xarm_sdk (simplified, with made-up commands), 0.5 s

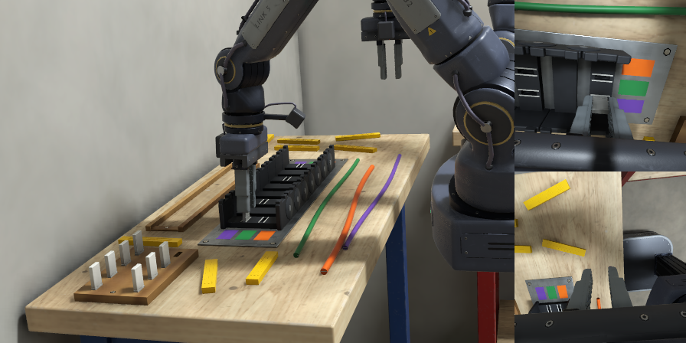R 297 -361 172, 0 0 -100, -100 2 0, 20. L 467 163 42, 5 3 -100, 0 100 3, 19. Base. Camera 42 1360 421, 31 -92 -25, -95 -30 -8
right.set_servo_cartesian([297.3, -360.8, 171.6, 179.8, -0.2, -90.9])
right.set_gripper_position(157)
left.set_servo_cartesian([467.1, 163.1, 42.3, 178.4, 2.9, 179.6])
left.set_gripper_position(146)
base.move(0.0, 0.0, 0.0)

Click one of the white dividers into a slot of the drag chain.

right.set_servo_cartesian([296.8, -360.8, 171.9, 179.8, -0.3, -90.9])
left.set_servo_cartesian([468.7, 164.4, 31.0, 179.8, 0.0, 179.6])
left.set_gripper_position(3)
base.move(-0.2, 0.2, 0.0)
